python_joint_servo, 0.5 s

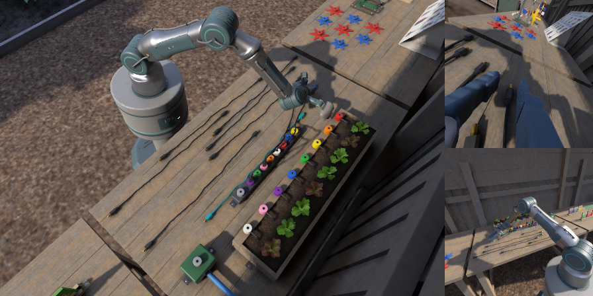R joints -28 54 82 86 56 43, 578 522 43, -9 89 -45, 98 16 12, 37. Torso joints 66. Base. Camera 944 -373 987, -38 34 -86, 68 73 -1
arm.servo_j([-0.487, 0.944, 1.428, 1.494, 0.979, 0.746])
arm.gripper.move(0.037)
torso.move(0.066)
base.move(0.000, 0.000, 0.000)

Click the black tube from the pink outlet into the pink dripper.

arm.servo_j([-0.485, 0.978, 1.425, 1.512, 0.979, 0.710])
arm.gripper.move(0.020)
